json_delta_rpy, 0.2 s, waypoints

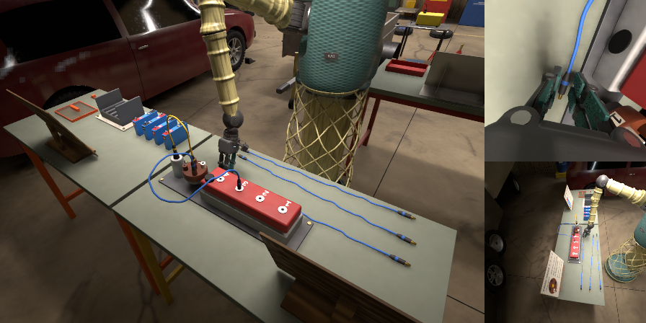R 674 -318 34, 31 -7 -95, 92 -22 31, 24. Camera 1478 141 815, -71 -33 -63, -40 92 -4

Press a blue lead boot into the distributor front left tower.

{"arm": {"position": {"x": 1.4, "y": -1.0, "z": -4.9}, "rotation": {"roll": 0.0, "pitch": -0.1, "yaw": 0.1}}}
